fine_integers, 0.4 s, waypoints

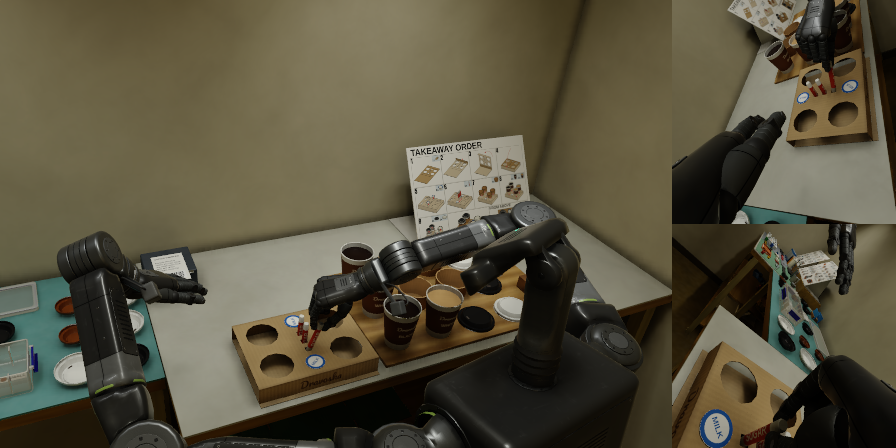R 473 82 117, 25 18 -95, 33 91 26, 1, tips 16 34 124, 16 56 126, 7 45 63, -10 43 56, -22 42 51. L 501 398 220, 0 0 -100, -43 90 0, 30, tips 56 -104 75, 26 -143 96, 4 -153 102, -18 -145 97, -40 -123 85. Base. Camera -311 611 933, 70 -49 -51, -54 -84 7
47279,8161,11726,5414,28521,3297,88,1642,3439,12407,1601,5555,12565,659,4498,6281,-1029,4306,5583,-2219,4237,5069,50103,39807,22031,6942,-30637,32,2965,5568,-10366,7487,2620,-14316,9641,417,-15346,10219,-1765,-14455,9749,-4040,-12258,8487,0,0,0

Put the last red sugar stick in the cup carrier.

49218,9683,10953,5786,30577,367,0,1812,5017,11887,1869,3932,11932,656,4503,6278,-1064,4253,5568,-2181,4237,5058,50130,39893,21976,6945,-30631,26,2923,5528,-10395,7460,2597,-14335,9623,404,-15313,10241,-1766,-14456,9745,-4047,-12258,8485,1,10,-1
